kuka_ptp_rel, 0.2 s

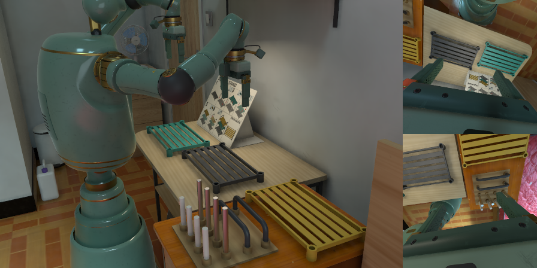R joints 89 83 -58 113 158 -147 91, 369 -434 394, 0 0 -100, 0 -100 0, 110. L joints 140 7 -100 97 164 -100 114, 347 -33 474, 0 0 -100, 0 100 0, 110. Torso joints 345. Base. Camera -236 -1413 714, 41 84 -35, 89 -46 -5

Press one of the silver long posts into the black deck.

R: PTP_REL {A1 -1.55, A2 2.31, A3 0.67, A4 2.19, A5 -1.60, A6 2.76, A7 -2.24}
R: GRIP(70.0)
L: PTP_REL {A1 -1.04, A2 1.81, A3 0.15, A4 1.81, A5 -1.39, A6 0.03, A7 -1.74}
L: GRIP(70.0)
